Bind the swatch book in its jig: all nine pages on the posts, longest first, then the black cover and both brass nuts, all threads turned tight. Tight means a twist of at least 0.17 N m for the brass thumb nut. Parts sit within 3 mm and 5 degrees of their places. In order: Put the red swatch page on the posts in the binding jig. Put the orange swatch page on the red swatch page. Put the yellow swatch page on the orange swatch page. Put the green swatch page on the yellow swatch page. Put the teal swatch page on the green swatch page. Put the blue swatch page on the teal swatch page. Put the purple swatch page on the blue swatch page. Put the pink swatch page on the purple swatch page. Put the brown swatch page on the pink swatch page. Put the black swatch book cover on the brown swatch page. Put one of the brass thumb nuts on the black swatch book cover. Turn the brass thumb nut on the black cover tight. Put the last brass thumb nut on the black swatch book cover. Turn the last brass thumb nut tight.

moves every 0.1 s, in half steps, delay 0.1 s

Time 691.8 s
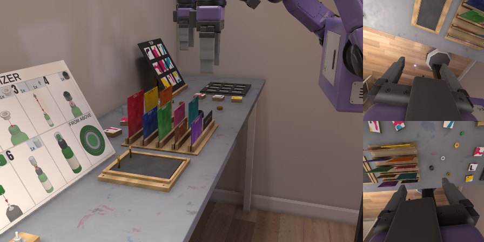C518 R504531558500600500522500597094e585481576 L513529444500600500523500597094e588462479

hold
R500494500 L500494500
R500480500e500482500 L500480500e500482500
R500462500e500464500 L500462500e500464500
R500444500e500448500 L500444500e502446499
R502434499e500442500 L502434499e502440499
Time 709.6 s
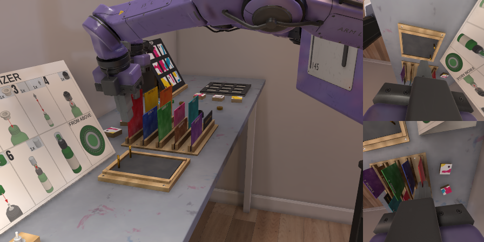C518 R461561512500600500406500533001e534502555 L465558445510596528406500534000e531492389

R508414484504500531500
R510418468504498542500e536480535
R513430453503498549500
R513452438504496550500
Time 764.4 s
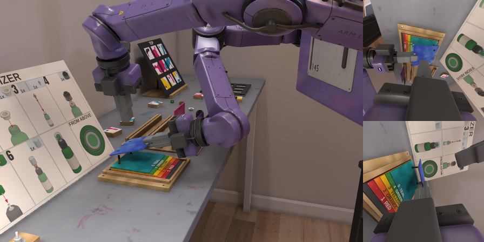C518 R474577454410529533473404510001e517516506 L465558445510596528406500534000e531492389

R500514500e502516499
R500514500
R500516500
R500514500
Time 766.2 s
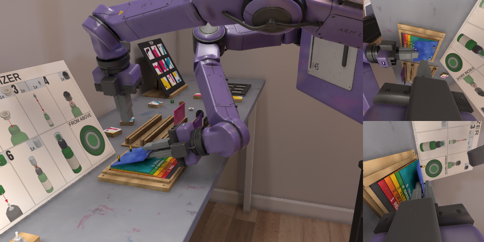C518 R474583454410529533473404510011e517519505 L465558445510596528406500534000e531492389

R539484490499500498503
R545470503495500487500e497484525
R536460524491500473506e497466560
R523458549487500462500
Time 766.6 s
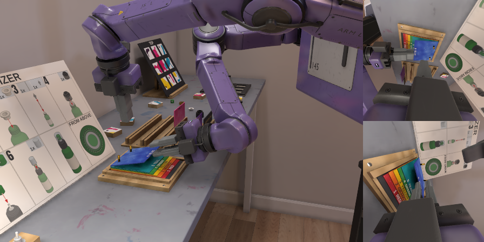C518 R480580454412534532468406511020e517518508 L465558445510595528406500534000e531492389

R512462566484500457504
R508470570483500453500
R507474569483500453500e526460619
R511476563483500453500e533470616
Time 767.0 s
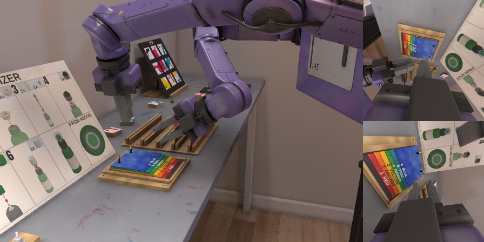C518 R481574465423557528446418519024e519509526 L465558445510596528406500534000e531492389

R516478558483500453500e539482609
R521478556483500453500
R527482554482500451503
R532482552482500451500
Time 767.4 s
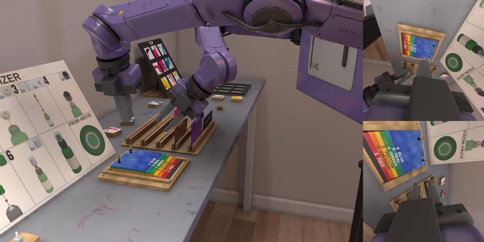C518 R484571474441578522427437526027e525506543 L465558445510596528406500534000e531492389

R540482549482500451500
R546482548483500453500
R552484548483500453500
R559484547482500451500e554500562
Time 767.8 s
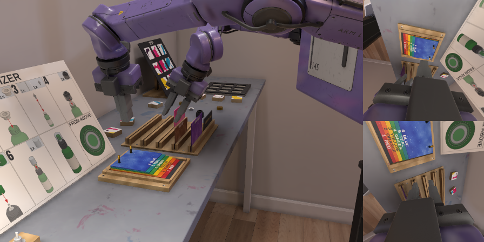C518 R491568482463592513413461531027e533504554 L465558445510595528406500534000e531492389

R566486549482500451500e554508558
R568488550485500452500
R569490551486500456500
R563498547489500463500
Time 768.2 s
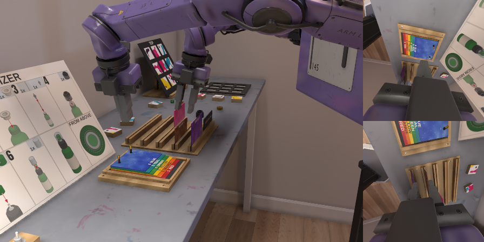C518 R501566489488599504407487533027e542505564 L465558445510596528406500534000e531492389

R554506541490500472500
R536518529
R520526516
R507522506
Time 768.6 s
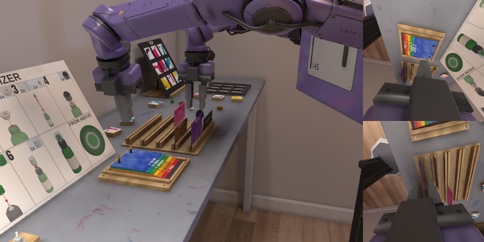C518 R508568495500600499406500533027e548506569 L465558445510596528406500534000e531492389

hold
hold
hold
hold
R500518500
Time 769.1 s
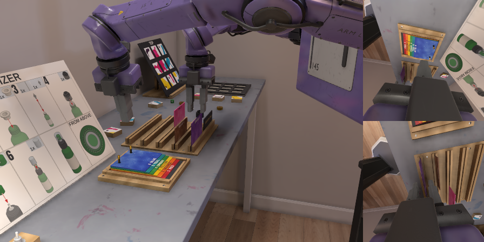C518 R508570495500600500406500533027e548507569 L465558445510596528406500534000e531492389

R500536500
R500552500
R500554500
R502540499
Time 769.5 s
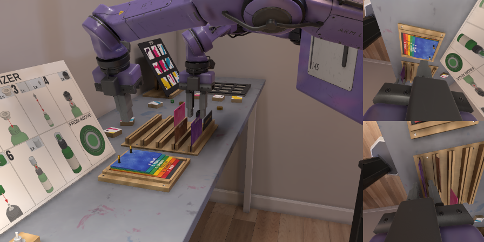C518 R508576495500600500406500533027e548509568 L465558445510596528406500534000e531492389

R500522500
hold
R500502500500500500473
hold
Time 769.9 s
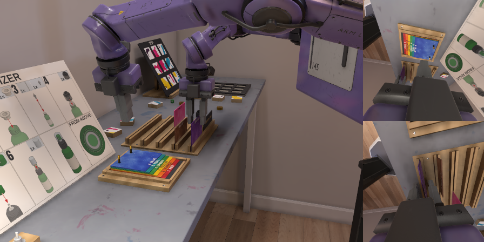C518 R508579495500600500406500533025e547510568 L465558445510596528406500534000e531492389

hold
hold
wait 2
R500474500
R501448497502500504500e507488506
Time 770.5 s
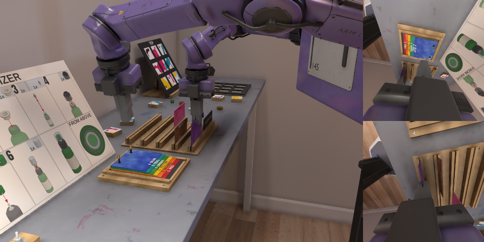C518 R508579495500600500406500533001e547509568 L465558445510596528406500534000e531492389

R498420490507500517500e503476503
R493408479510500530500e492470490
R481416465515500541500e473466477
R469436452517500545500
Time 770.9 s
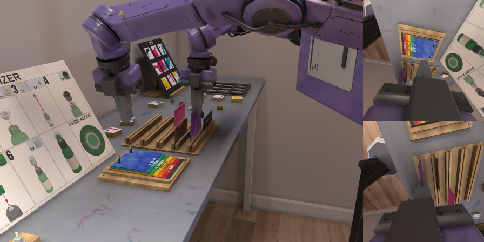C518 R508567493491600503406490533001e547505567 L465558445510596528406500534000e531492389

R457462444517500547500
R452480442518500549500
R452496442516500550500
R452504442516500550500
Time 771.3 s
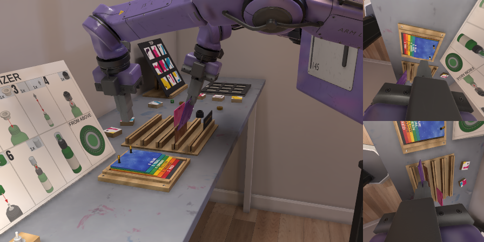C518 R501561485466593513412464531001e537501558 L465558445510596528406500534000e531492389

R455510443516500550500e437498420
R453514444516500550500
R453518444516500550500
R451522445516500550500
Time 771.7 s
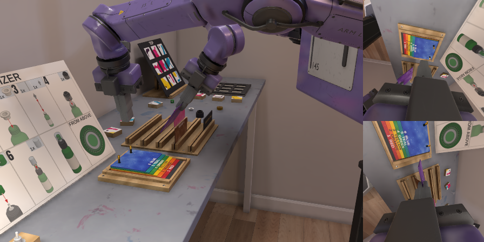C518 R494562476443579521425439527001e527500545 L465558445510596528406500534000e531492389

R447524444519500551500
R444528443519500551500e456522388
R441530440518500549500e463534390
R437532442517500547500
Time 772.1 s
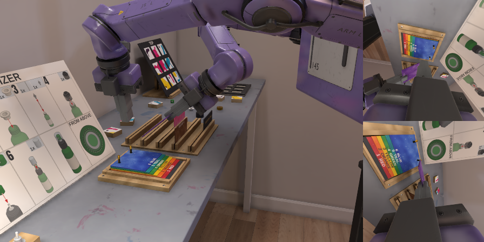C518 R485566467424559528445419520001e520503527 L465558445510596528406500534000e531492389

R438532444516498543500
R443532450513498538500
R453530459510498528500
R464528470507500521500
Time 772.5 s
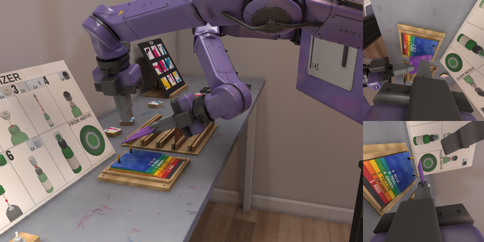C518 R476571458413537532465407513001e517509512 L464558445510596528406500534000e531492389

R475526482
R486524493e500522485
R493520499e500516496
R498518501e501516502
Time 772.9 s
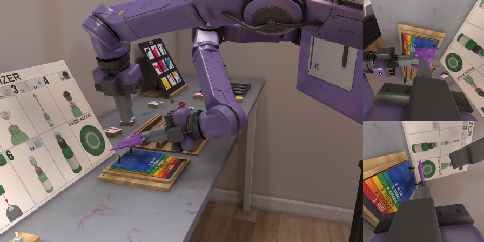C518 R472575455410530533472405511001e517513507 L465558445510596528406500534000e531492389

R500514500e500508496
R502512499e500506496
R502510499e500504496
R500504500e500502500
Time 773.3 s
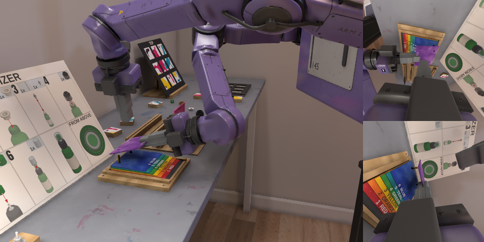C518 R472578455410530532472405511001e517514507 L465558445510596528406500534000e531492389

Re500500500
hold
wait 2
R500502500
R500506500
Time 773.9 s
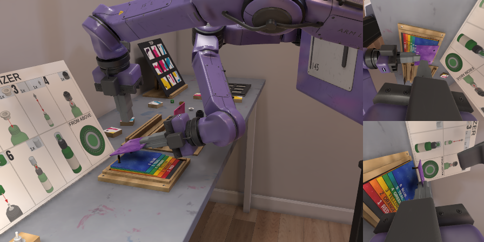C518 R472578455410530532472405511001e517514507 L465558445510596528406500534000e531492389

R500510500
R500514500
R500514500
R500514500
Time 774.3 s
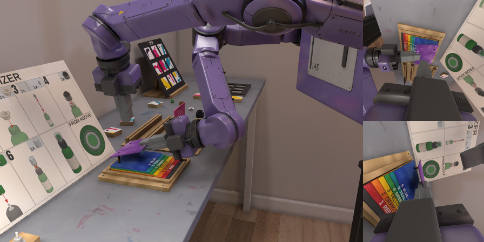C518 R471580455410530532472405510001e517515506 L465558445510596528406500534000e531492389

R500514500
R500514500
R500512500
hold
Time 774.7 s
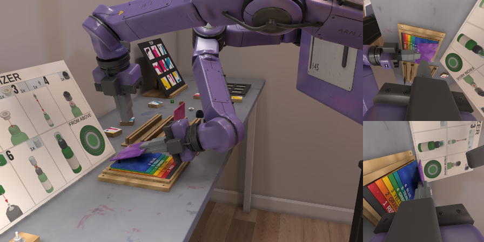C518 R471582455410530532472405511001e517516505 L465558445510596528406500534000e531492389

hold
hold
hold
R500500500500500500510
hold
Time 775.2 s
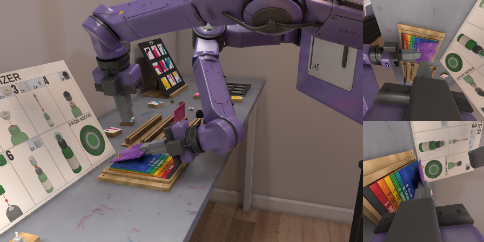C518 R471582455410530532472405511011e517516505 L465558445510596528406500534000e531492389

hold
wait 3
R523492493e501508502
R542482491499500498504
R545470520495500489500
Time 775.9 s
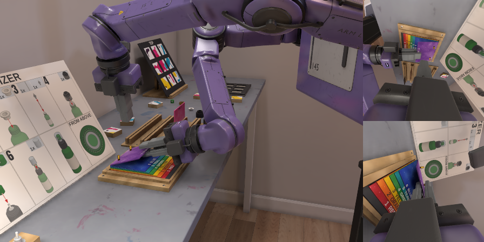C518 R473582455410530532472405510011e517517505 L464558445510596528406500534000e531492389

R533462558493500477506e499452585
R512464601488500466500e510436632
R499470624484500457504e527436664
R494476630482500451500e546444674
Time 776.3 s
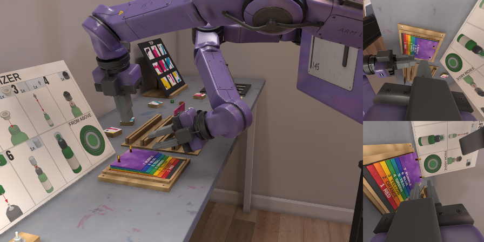C518 R478577464415542531460409514025e518509522 L465558444510595528406500534000e531492389

R496478625481500449500e563452669
R498480616482500451500e575464655
R504482609482500451500e585476642
R509484605482500451500
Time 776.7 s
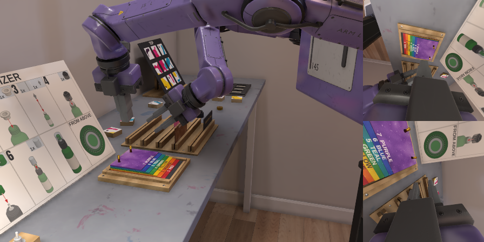C518 R477574483430566525438425522025e529502548 L465558445510596528406500534000e531492389

R516484602481498449500
R522484599481498449500
R530484598483498449500
R538486597484500450500
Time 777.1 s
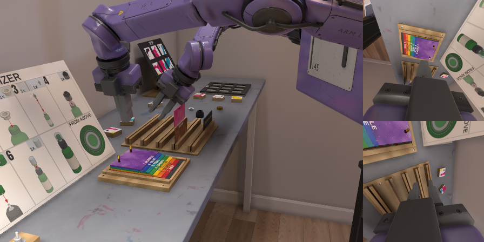C518 R479571500451585517420448528025e543501564 L465558445510596528406500534000e531492389

R544486596484500450500
R550488600482500451500
R554490605482500451500
R556492604483500455500
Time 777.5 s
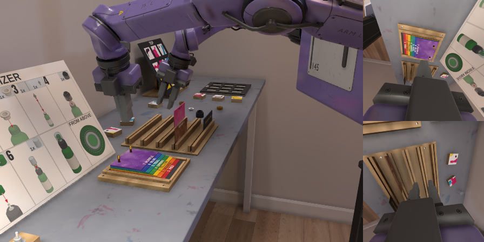C518 R486569515475596508409473532025e557503573 L465558445510595528406500534000e531492389

R554496599487498458500
R544502586491498467500
R535510570494498476500
R521518545
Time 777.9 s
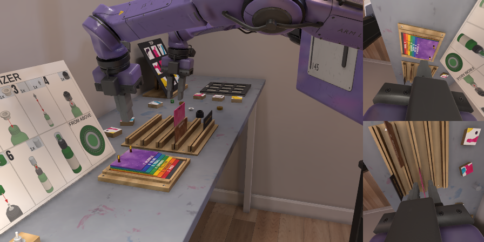C518 R494568530496600500406496533025e566507578 L465558445510596528406500534000e531492389

R511524526
R505522511
R502514504
hold
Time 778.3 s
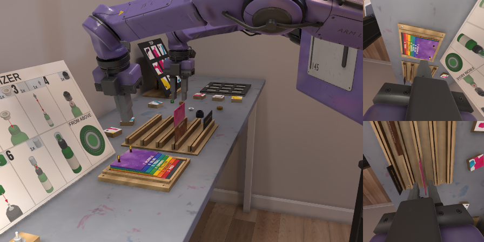C518 R496572535499600499405500532025e568508578 L465558445510596528406500534000e531492389

hold
hold
R500518500
R500536500
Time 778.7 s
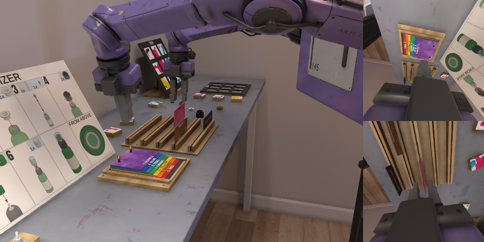C518 R496573535499600500405500532025e568508578 L465558445510596528406500534000e531492389

R500552500
R500552500
R500538500
R502522499
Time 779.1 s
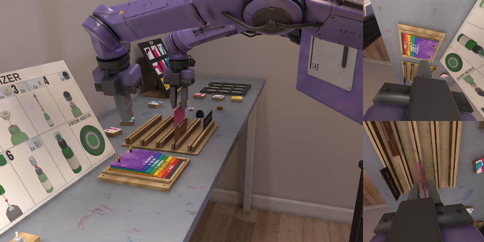C518 R496580535500600500405500532025e566509578 L465558445510596528406500534000e531492389

hold
R502502499500500500475
hold
R500500500
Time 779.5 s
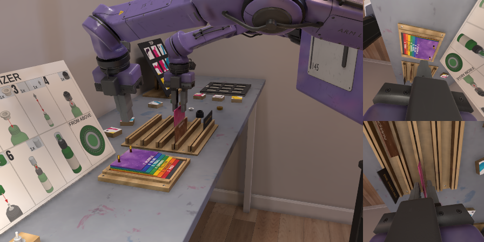C518 R496581535500600500405500533001e566509578 L465558445510596528406500534000e531492389

hold
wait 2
R498476501
R496452495502500504500
R480432472502500514500
